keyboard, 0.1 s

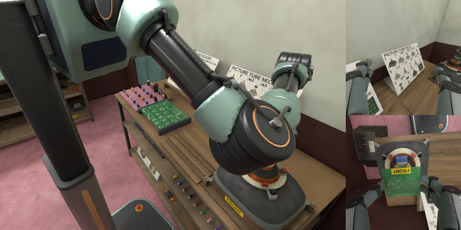R 299 431 495, 1 100 1, -52 0 86, 71, tips 0 -47 146, 12 41 146, -12 42 146. L 78 346 1074, 94 21 -27, -28 0 -96, 126, tips 0 75 145, 12 -74 147, -12 -74 147. Base. Camera 760, -2 56 83, 100 4 0

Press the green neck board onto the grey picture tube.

R> x6 thumb 0 -13 1 index 0 12 2 middle 0 10 1
